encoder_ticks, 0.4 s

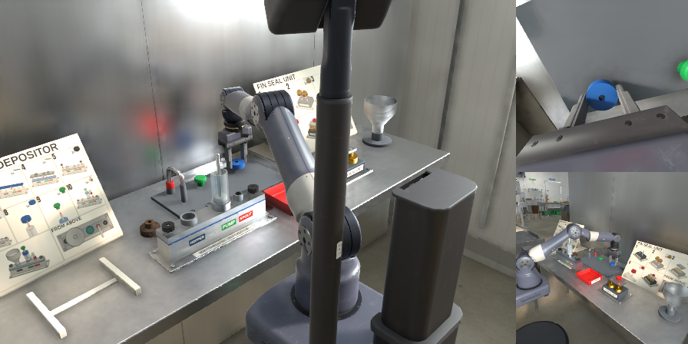R joints 21 65 31 0 84 -21, 666 -237 941, 0 -1 -100, 0 100 -1, 53. Torso joints 497. Base. Camera -495 692 1647, 67 -59 -45, -67 -74 -2
2290,2790,2400,2043,2999,1808,53,497,0,0,2048

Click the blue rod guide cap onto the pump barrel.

2259,2641,2569,2043,2981,1839,43,497,0,0,2048
